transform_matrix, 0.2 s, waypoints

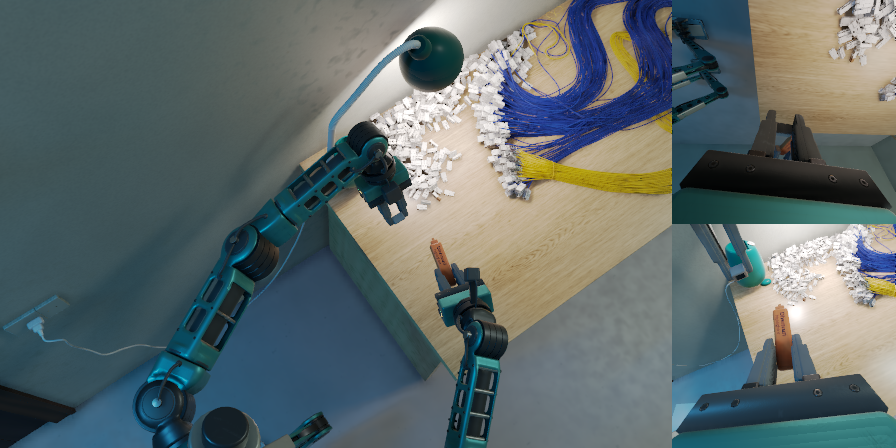R 627 159 153, 27 73 -63, 95 -29 8, 24. L 612 319 173, 7 -42 -90, 99 -6 11, 24. Camera 219 -51 1496, 20 30 -93, 83 -56 0
right matrix: 0.124 0.955 0.270 0.627 0.618 -0.287 0.732 0.159 0.777 0.076 -0.625 0.153; gripper: 0.024
left matrix: 0.101 0.992 0.072 0.612 0.904 -0.061 -0.422 0.319 -0.415 0.108 -0.904 0.173; gripper: 0.024

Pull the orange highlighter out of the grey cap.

right matrix: 0.229 0.899 0.373 0.642 0.582 -0.434 0.688 0.157 0.780 0.059 -0.623 0.130; gripper: 0.000
left matrix: 0.111 0.991 0.075 0.617 0.959 -0.087 -0.269 0.337 -0.260 0.102 -0.960 0.172; gripper: 0.000
